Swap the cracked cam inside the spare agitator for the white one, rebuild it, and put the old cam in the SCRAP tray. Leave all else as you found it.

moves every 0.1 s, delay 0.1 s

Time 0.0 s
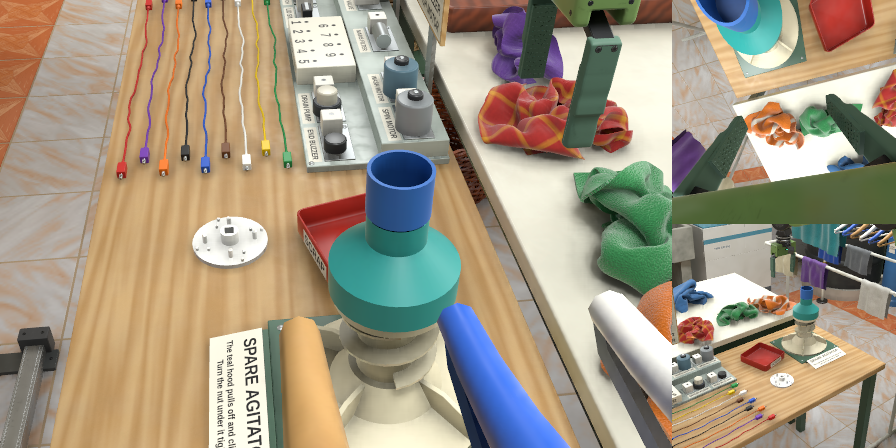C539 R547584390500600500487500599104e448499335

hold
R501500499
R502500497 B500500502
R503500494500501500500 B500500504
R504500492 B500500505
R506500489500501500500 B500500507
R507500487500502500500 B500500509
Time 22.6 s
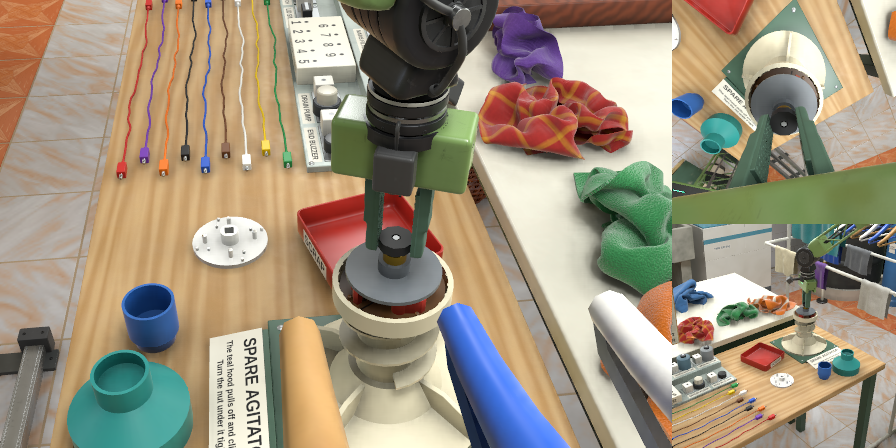C539 R514617379500600500596500474029e432486333

hold
hold
hold
R500500500500483500500
R500500500500465500500
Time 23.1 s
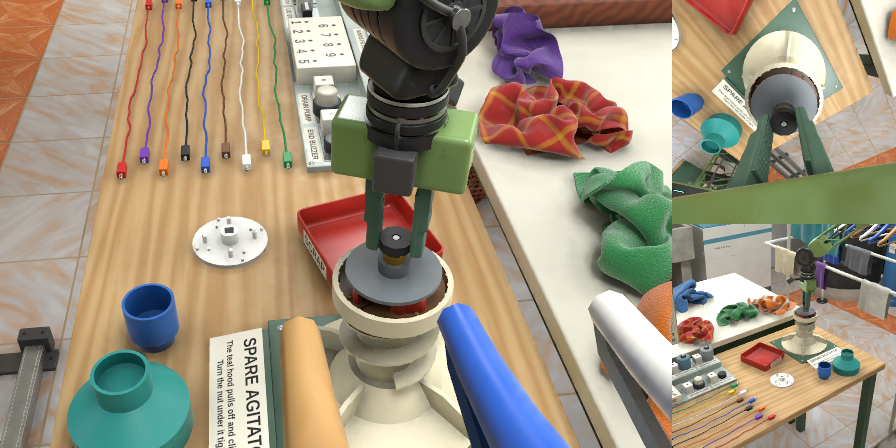C539 R514617379500600500597500476028e432486333

R500500500500458500500
R500499500500458500500
R500499500500458500500
R500499500500457500500
R500499500500457500500
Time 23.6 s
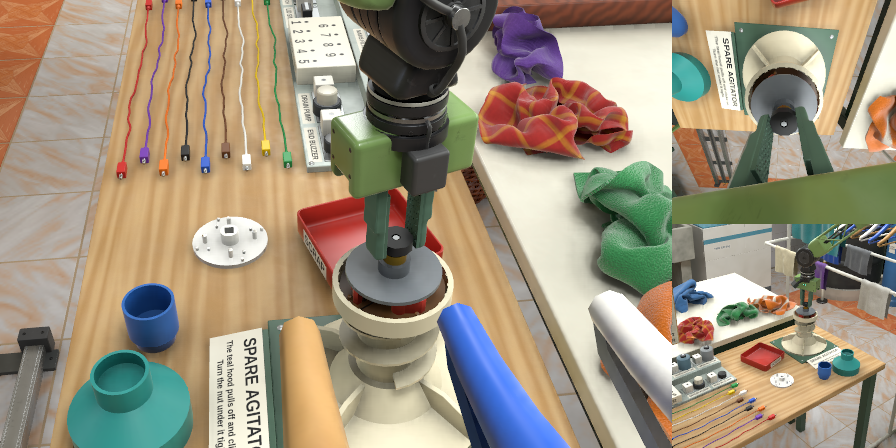C539 R514617379500600500587500550028e432486333

R500499500500458500500
R500499500500458500500
R500499500500458500500
R500499500500458500500
R500499500500458500500
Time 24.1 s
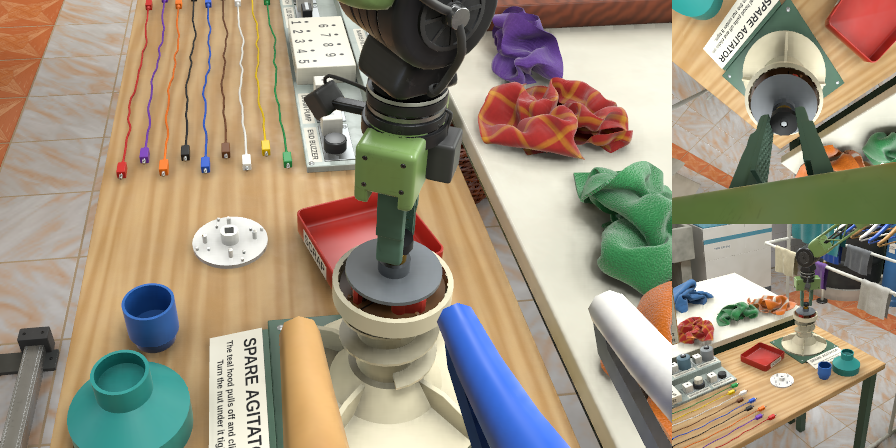C539 R514617379500600500527500596028e432486333

R500499500500458500500
R500499500500458500500
R500499500500458500500
R500499500500458500500
R500499500500458500500
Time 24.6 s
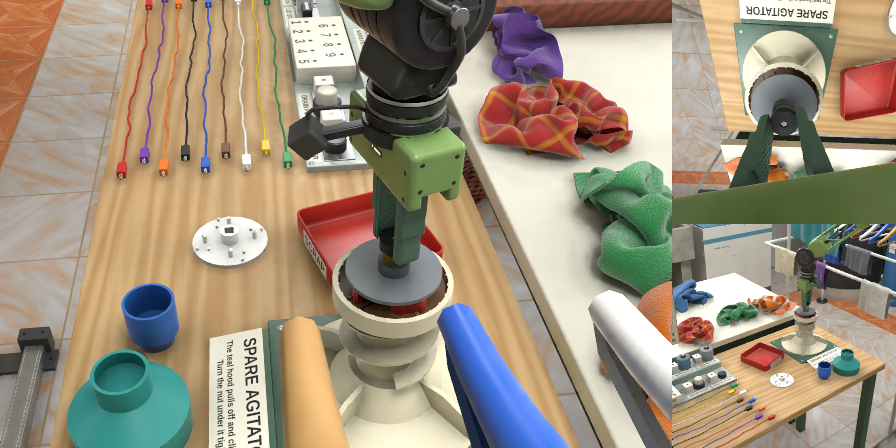C539 R514617379500600500452500587028e432486333

R500499500500457500500
R500499500500457500500
R500499500500458500500
R500499500500458500500
R500499500500458500500
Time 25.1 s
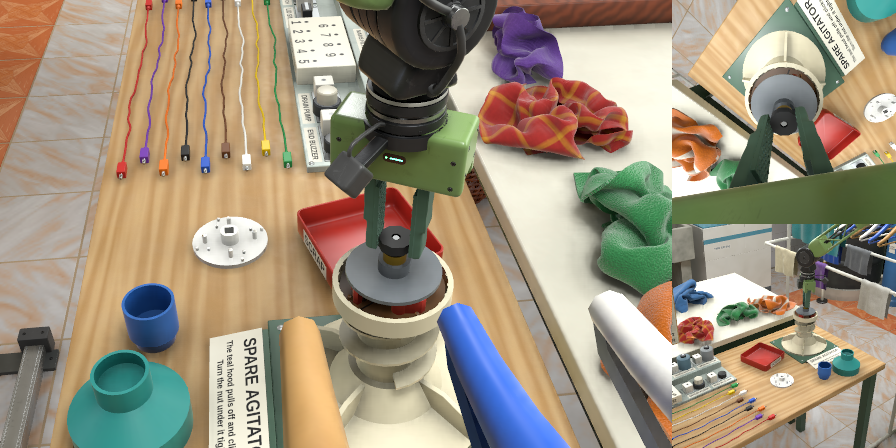C539 R514617379500600500402500520028e432486333

R500499500500458500500
R500499500500458500500
R500498500500458500500
R500498500500458500500
R500498500500458500500
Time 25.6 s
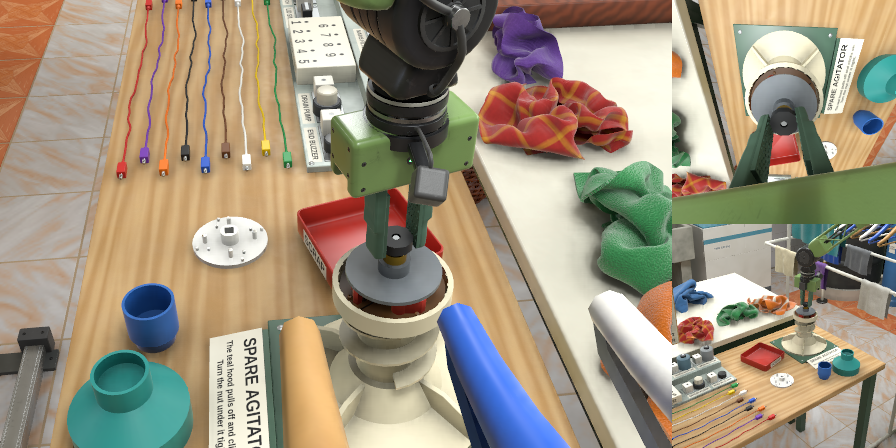C539 R514617379500600500412500453028e432486333

R500498500500457500500
R500498500500457500500
R500498500500458500500
R500498500500458500500
R500498500500458500500
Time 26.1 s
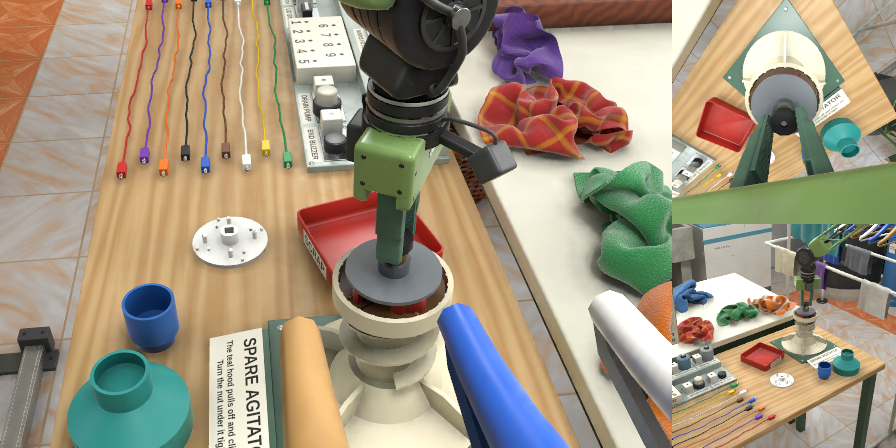C539 R514617379500600500471500404028e432486333

R500498500500458500500
R500498500500463500500
R500498500500478500500
hold
hold
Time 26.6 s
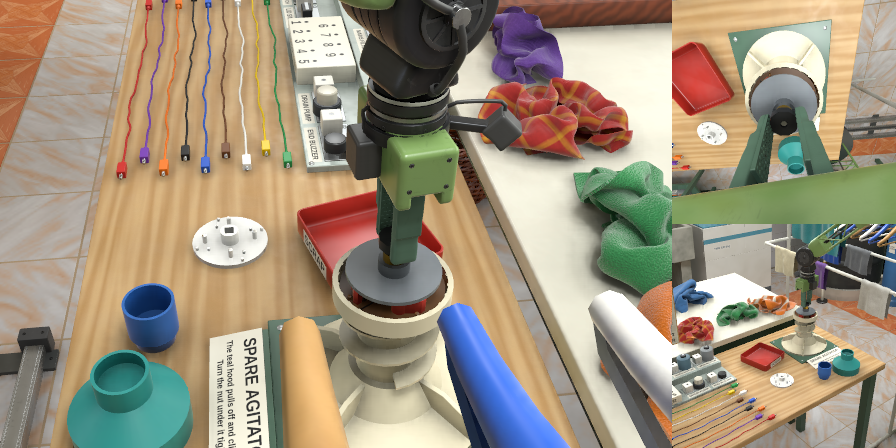C539 R514616379500600500528500404028e432486333

R500498500500502500512
R500498500500506500500
R500499500500520500500
R500501500500534500500
R500501500500541500500
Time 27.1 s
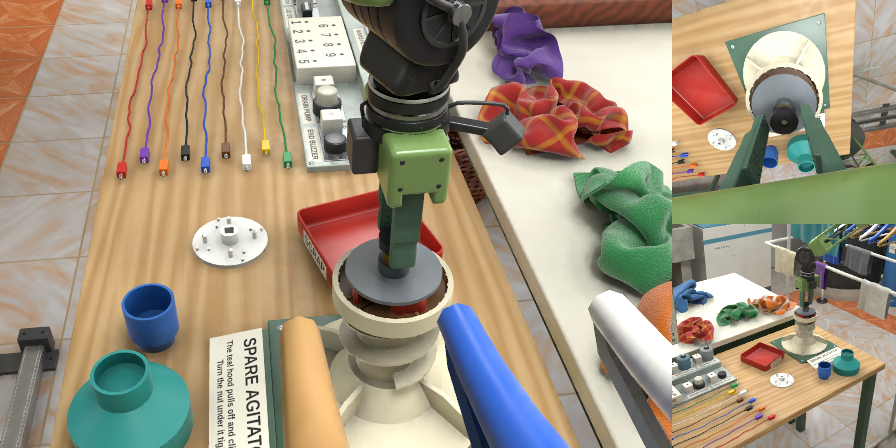C539 R514616379500600500501500400041e432485333

R500500500500542500500
R500500500500542500500
R499500500500542500500
R500500500500543500500
R500500500500543500500
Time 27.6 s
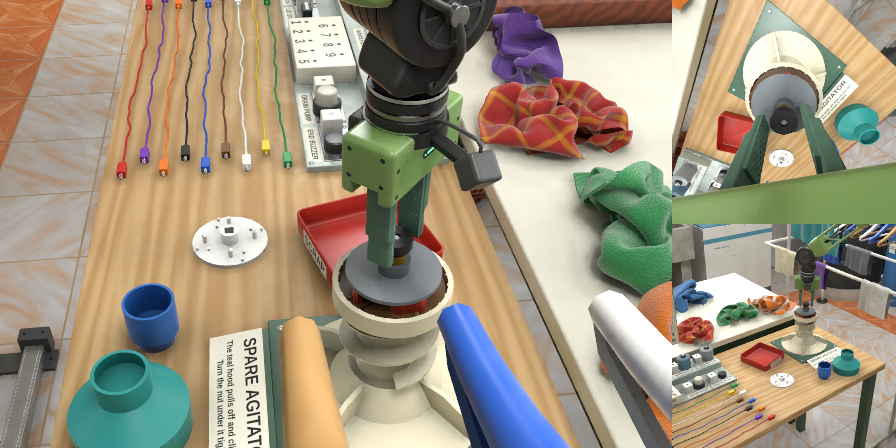C539 R514616379500600500436500423041e432485333

R500500500500542500500
R500500500500542500500
R500500500500542500500
R500500500500542501500
R500500500500542501500
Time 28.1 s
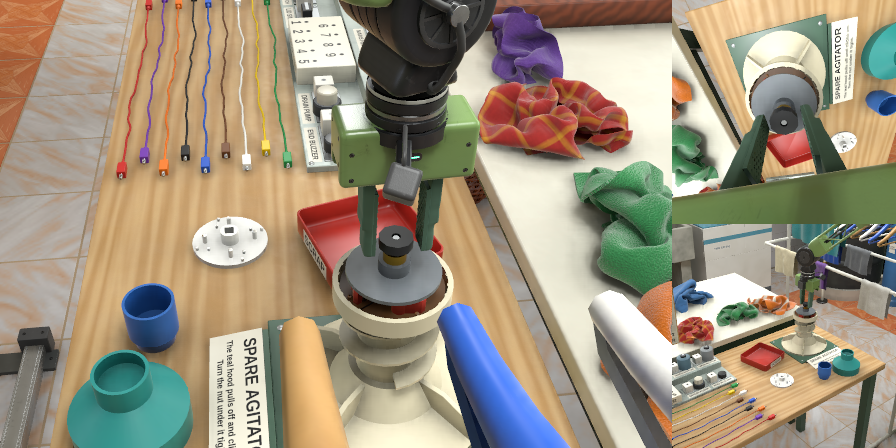C539 R514616379500600500400500498041e432485333

R500500500500543500500
R500500500500543500500
R500500500500542500500
R500500500500542500500
R500499500500542500500
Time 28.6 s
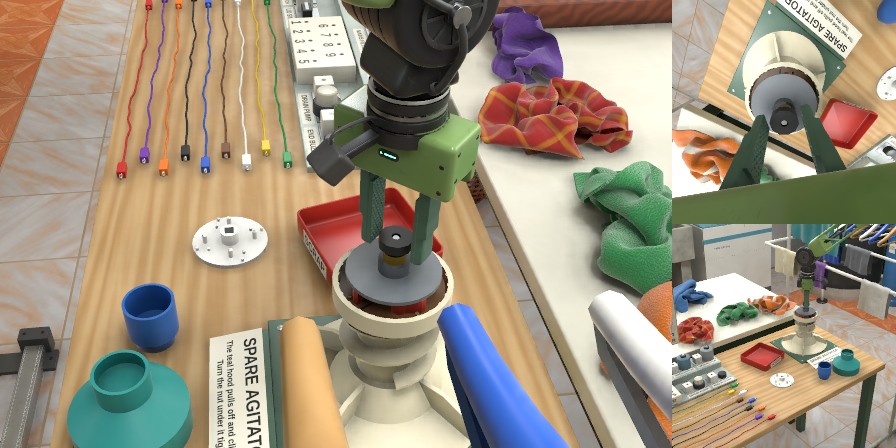C539 R514616379500600500428500569041e432485333

R500500500500542500500
R500500500500542500500
R500500500500542500500
R500500500500542500500
R500500500500543500500
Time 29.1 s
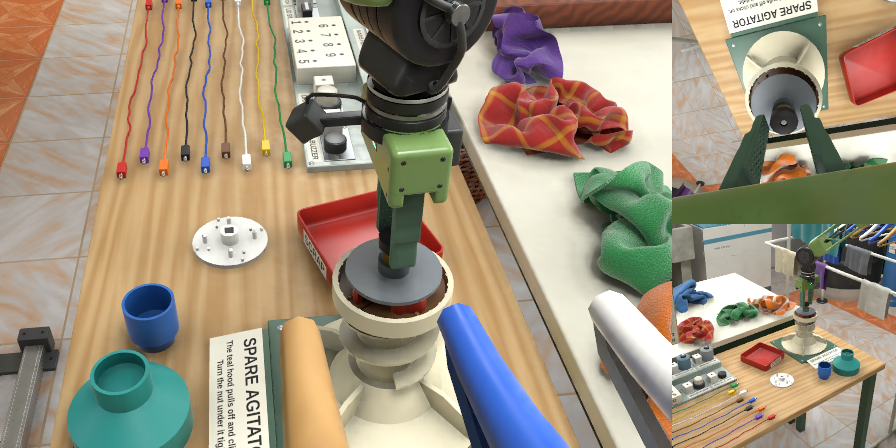C539 R514616379500600500490500599041e432485333

R500500500500543500500
R500500500500542500500
R500500500500542500500
R500500500500542500500
R500500500500542500500
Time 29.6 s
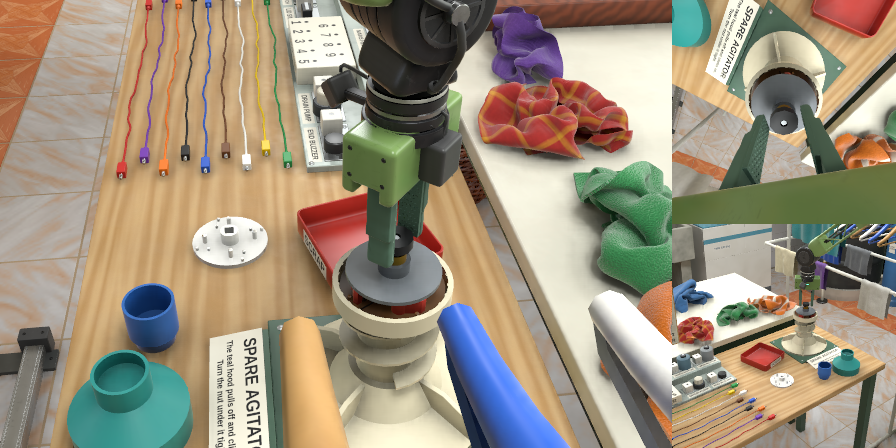C539 R514616379500600500563500578041e432485333

R500500500500542500500
R500499500500543500500
R500500500500543500500
R500500500500542500500
R500500500500542500500
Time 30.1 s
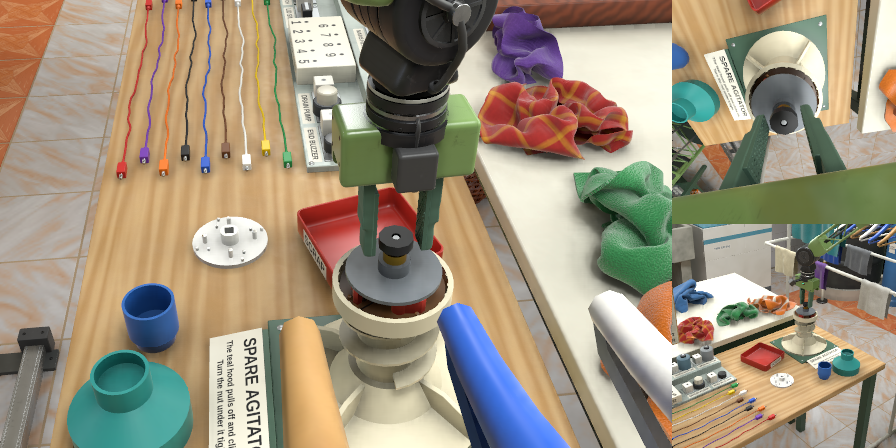C539 R514616379500600500600500503041e432485333

R500500500500542500500
R500500500500539500500
R500500500500525500500
hold
hold
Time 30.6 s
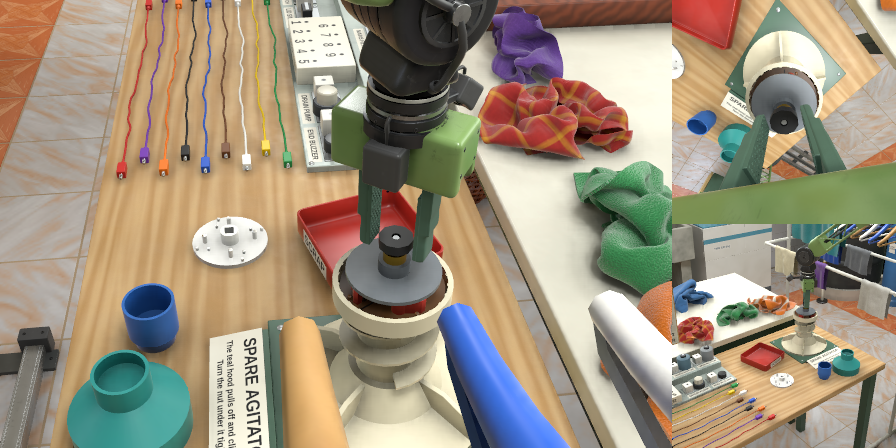C539 R514616379500600500588500452041e432485333

R500500500500500500500
hold
R500500500500500500483
R500500500500498500500
R500500500500494500500
R500500500500480500500
R500500500500466500500
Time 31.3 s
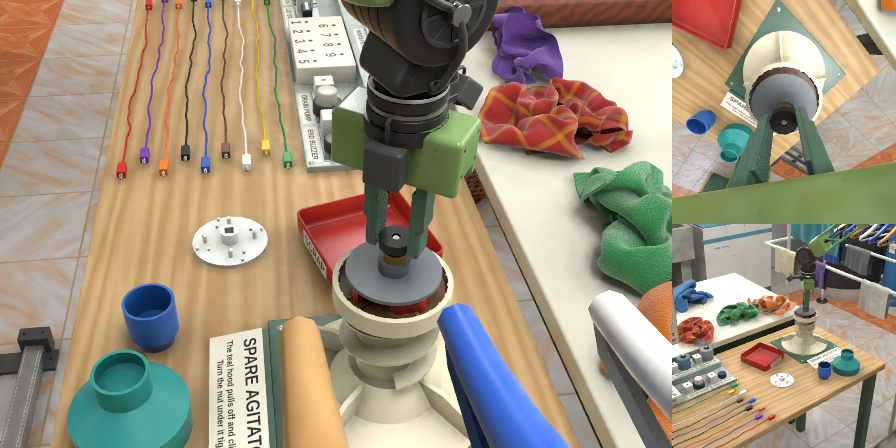C539 R514616379500600500591500458029e432486333

R500500500500459500500
R500500500500458500500
R500499500500458500500
R500499500500458500500
R500499500500457500500
